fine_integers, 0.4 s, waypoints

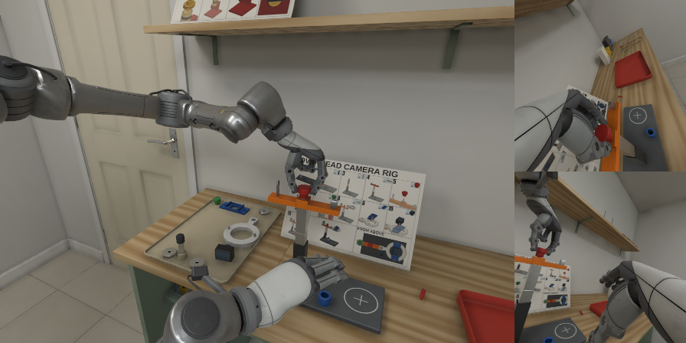R 708 79 224, 46 59 -66, 75 14 64, 104, tips 9 -10 133, 25 112 135, 6 113 135, -11 113 131. L 720 310 310, -1 1 -100, -99 -17 1, 27, tips 15 -28 134, 26 -71 136, 7 -71 135, -11 -44 67. Base. Camera 640 -343 624, -5 92 -38, 100 5 -1
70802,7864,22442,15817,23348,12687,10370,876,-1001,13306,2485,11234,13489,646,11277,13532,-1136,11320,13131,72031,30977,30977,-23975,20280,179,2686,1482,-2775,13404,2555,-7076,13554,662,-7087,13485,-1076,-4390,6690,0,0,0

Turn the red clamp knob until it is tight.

70880,7828,22396,15832,23346,12680,10370,877,-993,13308,2491,11221,13493,655,11266,13535,-1140,11305,13136,72052,31055,30943,-12863,28728,43,1147,1476,-3792,13211,2502,-6414,13386,666,-6507,13305,-1075,-4502,6194,0,2,-3
